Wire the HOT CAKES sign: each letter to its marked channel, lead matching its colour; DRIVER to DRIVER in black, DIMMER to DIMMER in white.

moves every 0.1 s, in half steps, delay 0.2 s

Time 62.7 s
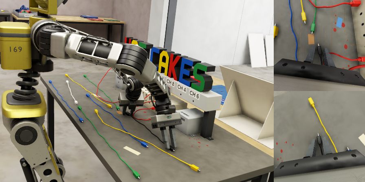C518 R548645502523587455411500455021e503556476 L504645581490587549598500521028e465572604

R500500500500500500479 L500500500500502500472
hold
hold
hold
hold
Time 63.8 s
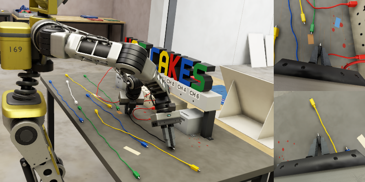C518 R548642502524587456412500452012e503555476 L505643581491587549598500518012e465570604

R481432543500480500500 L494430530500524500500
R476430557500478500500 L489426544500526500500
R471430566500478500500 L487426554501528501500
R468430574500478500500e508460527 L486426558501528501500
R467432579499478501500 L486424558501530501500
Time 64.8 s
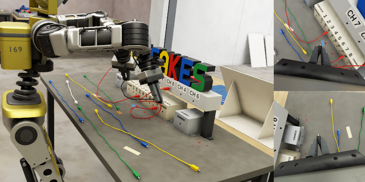C518 R533606537540586470440500420012e504537485 L499606606518586547594499465012e458541643

R459490596500470500500 L482494571500534500500
R457498597500470500500 L482500571501534501500
R458500600500470500500e504494581 L481500570501534501500
R458502600501470501500e498494584 L481500570500534500500
R456502599501468501500 L481500570500534500500
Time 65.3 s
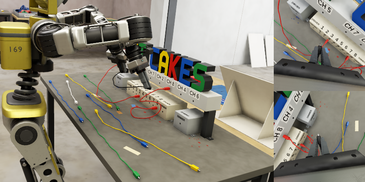C518 R522603563547586481464500407012e507535505 L494603625532586539578500437012e441538663

R455508597500468500500 L481504570501534501500
R457512597500470500500 L481508570501534501500
R457520597500470500500 L481510570500534500500
R457526595501470501500 L481512570500534500500
R457530595503470500500 L481516570500534500500
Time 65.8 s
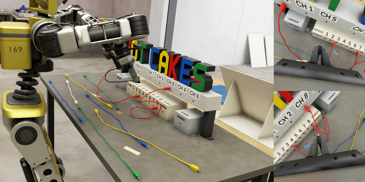C518 R510606589550587495492499400012e504537527 L489605644542586527554500416012e416541678

R459532593501472499500 L481516567500534500500
R461530585500474500500 L481516561500532500500
R467526573500476500500 L484512551500528500500
R476518552501482501500 L490510537501518501500
R485512530503490500500 L494506521501512501500
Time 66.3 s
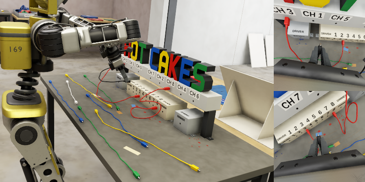C518 R500613611550587507515499401012e499542542 L485608660549586514530499404012e396546683

R495506514501496499500 L496502510
R497502506500498500500
hold
hold
hold
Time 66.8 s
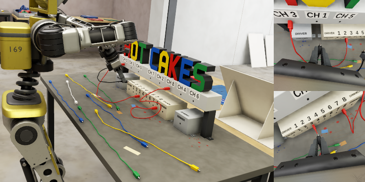C518 R498615617549587511522500402012e496545548 L483609664549586511522500402012e390547683

L500500500 B500500504
B500500518
R499500501 B500500536
L497500503 B500500551
B500500559
R499500501 B500500561
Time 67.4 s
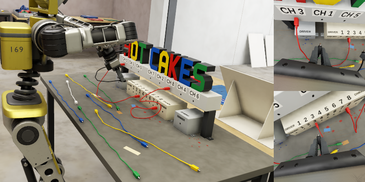C518 R493615624548587514529500404012e496545556 L475609669548586515529500404012e378547681

L500500500 B500500555
R500500500 B500500542
B500500525
R503500497 L501500499
L503500497
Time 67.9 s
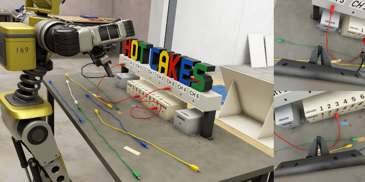C518 R477615640544587523547500412012e493545573 L451609682545586524547500412012e355547675

hold
hold
hold
R506508503 L509506505
R513518507 L517514514
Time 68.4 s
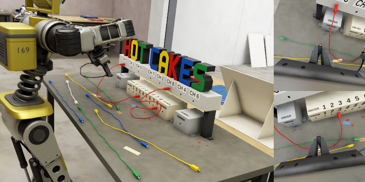C518 R477615640544587523547500412012e493545573 L450609682544586524547500412012e356547675

R522532512 L529530522
R529544519 L540544527500502500500
R537558524 L548558531
R543562527 L550568531
R543558530 L549568524
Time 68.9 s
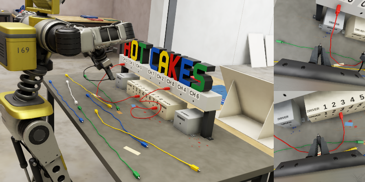C518 R482623644544587523547500412012e493551574 L458617687544587523547500412012e366549677

R540548530 L546560516
R532534527 L540544507
R525520523 L535528503
R516510515500502500500 L527514501
R509506508 L517506500
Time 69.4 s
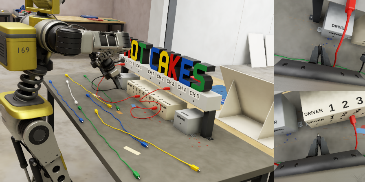C518 R492636651544587523547500412012e489560576 L470632691544587523547500412012e381554678

R504504504 L507502498
hold
L500500500
hold
hold
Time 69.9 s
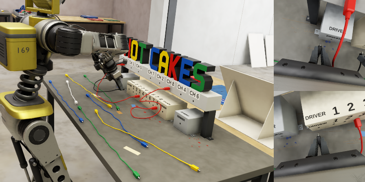C518 R494638653544587523546500411012e488562577 L473634691544586524547500412012e384555678

R514500500 L517500505
R524502498 L533500506e534498496
R520502499 L535500495e537496496
L525500485
L516500480
R500498500 L513498477
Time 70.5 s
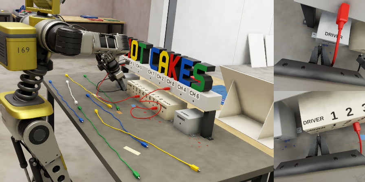C518 R498638653544587523546500411012e489562576 L479634690544587524547500412012e390554677

L512506478
L511510480
L507518487
L503520494
L501516499
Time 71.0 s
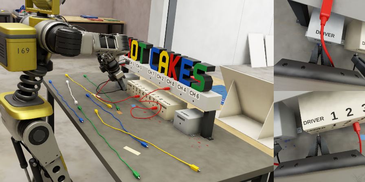C518 R498638653544587523546500411012e489562576 L482636685544587524547500412012e394556677

L503508500
R506500503
R513500507 L504500501
R514500508 L509500505
R514500508 L514500508
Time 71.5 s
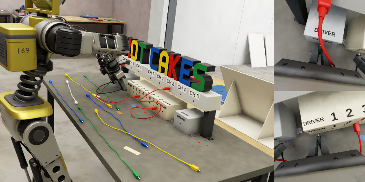C518 R499638654544587523546500411012e489562576 L483638685544587524547500412012e395557676

R519500509 L519498509
R524500512501500499500 L523498513
R526500513 L526500516
R527500515 L527500518
R524500512
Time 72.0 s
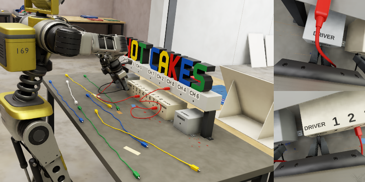C518 R501638655543587522546500411012e488564577 L486638686543587523547500412012e398557675

hold
L520500514501500496500
hold
R523500511 L519500512
R511500505 L510500507
R500500500 L499500501
